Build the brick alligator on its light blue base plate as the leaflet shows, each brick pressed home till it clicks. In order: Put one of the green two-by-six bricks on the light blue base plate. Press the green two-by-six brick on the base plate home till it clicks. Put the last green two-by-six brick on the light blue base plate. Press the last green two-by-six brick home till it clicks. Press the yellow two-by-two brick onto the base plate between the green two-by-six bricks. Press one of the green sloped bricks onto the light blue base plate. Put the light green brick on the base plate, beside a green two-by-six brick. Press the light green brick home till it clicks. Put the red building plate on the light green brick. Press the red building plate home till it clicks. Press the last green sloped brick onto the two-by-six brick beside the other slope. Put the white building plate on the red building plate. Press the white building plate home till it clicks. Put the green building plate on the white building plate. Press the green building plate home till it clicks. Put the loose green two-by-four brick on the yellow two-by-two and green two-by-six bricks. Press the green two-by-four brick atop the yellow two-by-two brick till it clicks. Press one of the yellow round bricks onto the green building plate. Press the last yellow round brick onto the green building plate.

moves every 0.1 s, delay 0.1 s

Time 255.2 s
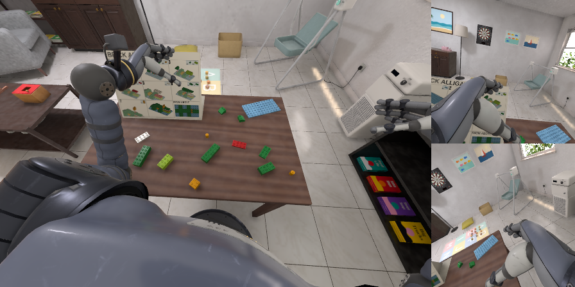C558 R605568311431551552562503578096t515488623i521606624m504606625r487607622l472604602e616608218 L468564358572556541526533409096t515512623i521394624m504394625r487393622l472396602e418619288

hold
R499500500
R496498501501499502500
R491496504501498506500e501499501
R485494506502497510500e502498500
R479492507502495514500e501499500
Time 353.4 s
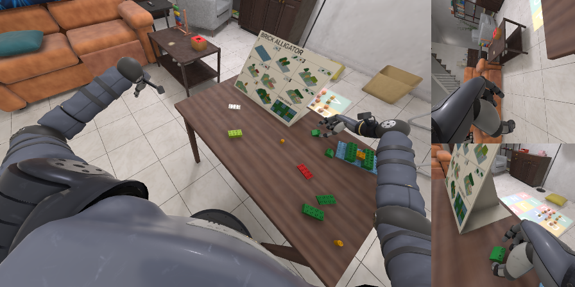C558 R625637352451587510520500598030t515515624i515577625m506543574r490540566l479539560e611600252 L413609389444582510481500402034t515487624i515420625m506456574r490460566l479461559e387581297

R500506500t500503500i500495500
R500502500t500503500i500496500
Rt500504500i500496500
Ri500496500
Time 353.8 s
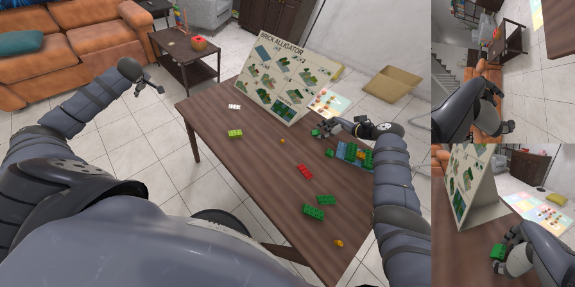C558 R625640352451587510520500598024t515519624i515572625m506543574r490540566l479539560e611600253 L413609389444582510481500402034t515487624i515420625m506456574r490460566l479461559e387581297

Rt500504500i500496500
Ri500496500
Rt500503500i500496500
Rt500500501i500498500
Rt501510498i502489497m500500499r500500499l500500499
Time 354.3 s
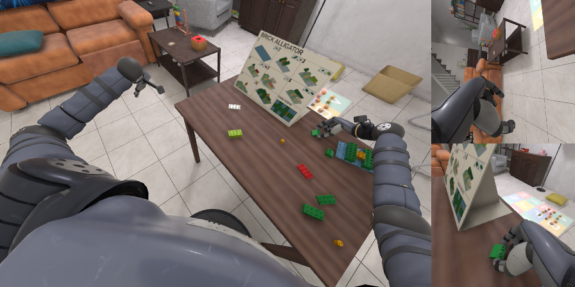C558 R625640352451587510520500598017t515523624i515567626m506543574r490540566l479539560e611600253 L413609389444582510481500402034t515487624i515420625m506456574r490460566l479461559e387581297

Rt502523493i503478492m500500497r500500497l501500497
Rt503532488i505470487
Rm500500497r500500497
Rt503531489i506470488m500500497r500500497l501500497
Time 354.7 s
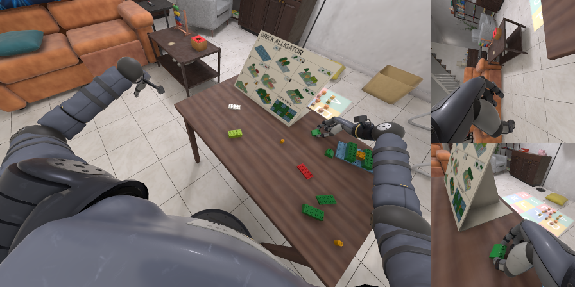C558 R625640352451587510520500598014t515525624i515565625m506543571r490540563l479539557e611600253 L413609389444582510481500402034t515487624i515420625m506456574r490460566l479461559e387581297

R501495499i506470487m500500497
R502488498500501500500m500500497r500500497
R506483494500503500500m500500497r500500497l500500498
R511481489499505500500
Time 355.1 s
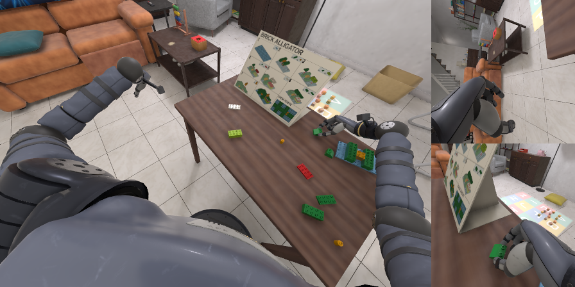C558 R626636352452587511521499598014t515525624i515565625m506543567r490540560l479539555e611600252 L413609389444582510481500402034t515487624i515420625m506456574r490460566l479461559e387581297

R516481485499507500500m500500497r500501498l500500498
R520483480500509500500
R525486475500511500500
R528490473500513500500m500501498r499501499l500501499
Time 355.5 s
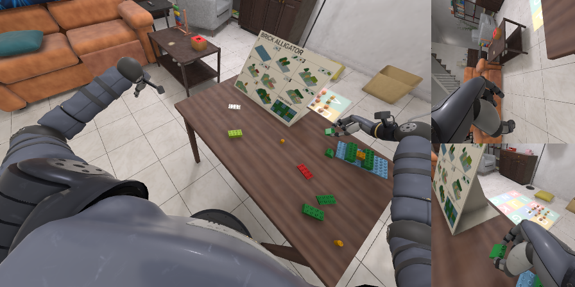C558 R634628345453587516533500594014t515525624i515565625m507543564r491541558l479539553e616600244 L413609389444582510481500402034t515487624i515420625m506456574r490460566l479461559e387581297

R527495474500513500500
R523500477500511500500
R519505482499508500500m500501500r500501499l500501499
R514509487499506500500
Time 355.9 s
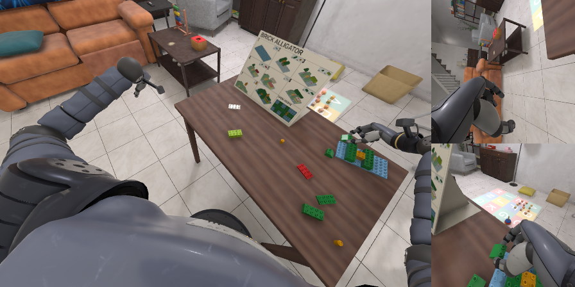C558 R645627334457587524549500587014t515525624i515565625m507544563r490542557l478540552e620601232 L413609389444582510481500402034t515487624i515420625m506456574r490460566l479461559e387581297

R508511492500504500500
R504511496
R501507499
hold
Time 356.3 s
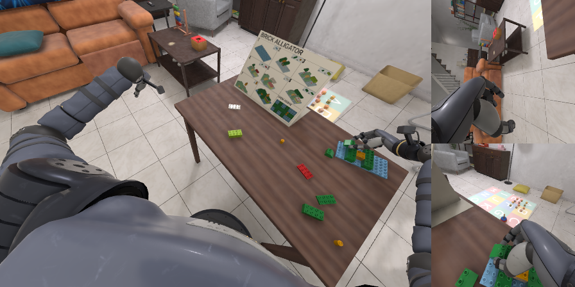C558 R648631331459587526553500584015t515525624i515565625m507545563r490542556l478541551e619602228 L413609389444582510481500402034t515487624i515420625m506456574r490460566l479461559e387581297

hold
hold
hold
R495500496501500500500
R490500493502499500500
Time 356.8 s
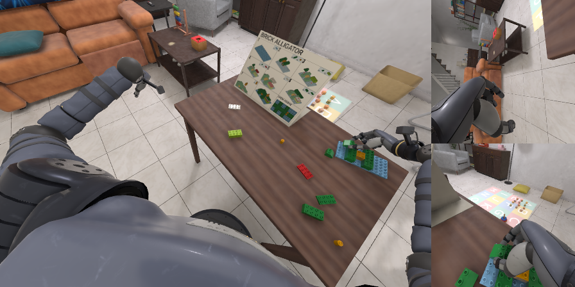C558 R647631331459587527553500585015t515525624i515565625m507545563r490542556l478541551e619603227 L413609389444582510481500402034t515487624i515420625m506456574r490460566l479461559e387581297

R493500494
hold
R500500500
hold
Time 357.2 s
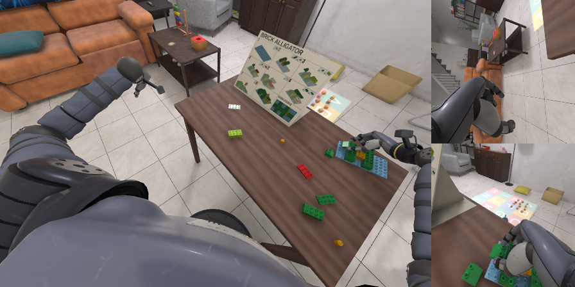C558 R645631330458587527553499585015t515525624i515565625m507545563r490542556l478541551e619604225 L413609389444582510481500402034t515487624i515420625m506456574r490460566l479461559e387581297

R500501500
R500505500500500501500
R500510500t502531488r500501499l500501500
R502511499
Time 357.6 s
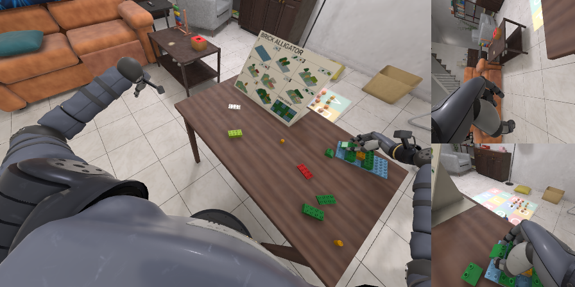C558 R645634330458586527553499585015t515525624i515565625m507545563r490542556l478541551e618605225 L413609389444582510481500402034t515487624i515420625m506456574r490460566l479461559e387581297

R503508498
R502505499
R500503500
R500503500
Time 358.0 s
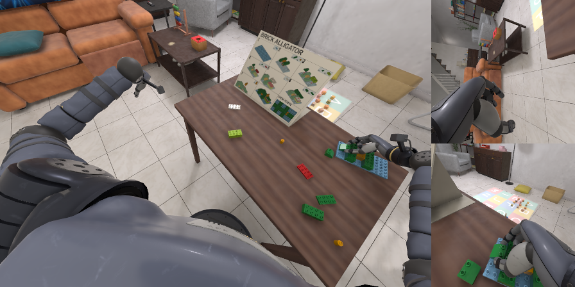C558 R646636329457586527553499585014t515526624i515566625m507545563r490543556l478542551e618605225 L413609389444582510481500402034t515487624i515420625m506456574r490460566l479461559e387581297

R500504500
R500503501
R501502501
R500503500
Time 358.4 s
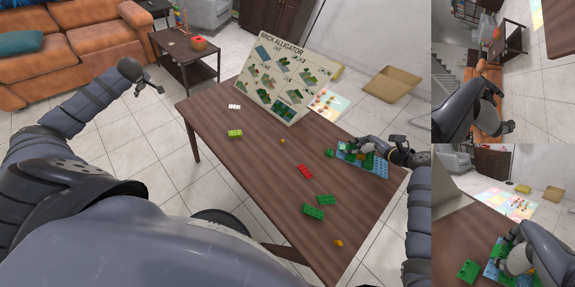C558 R646637330457586527553499585015t515526624i515566625m507545563r490543556l478542551e618605226 L413609389444582510481500402034t515487624i515420625m506456574r490460566l479461559e387581298

R499503499
R499503498
hold
hold
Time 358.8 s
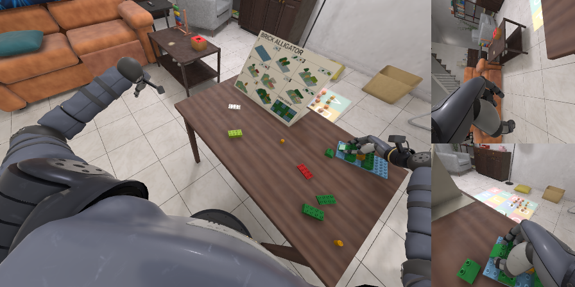C558 R646637329458586527553499585014t515526624i515566625m507545563r490543556l478542551e617606225 L413609389444582510481500402034t515487624i515420625m506456574r490460566l479461559e387581297

R500505499
R500508500
R500511500499501501500
R500513500
hold
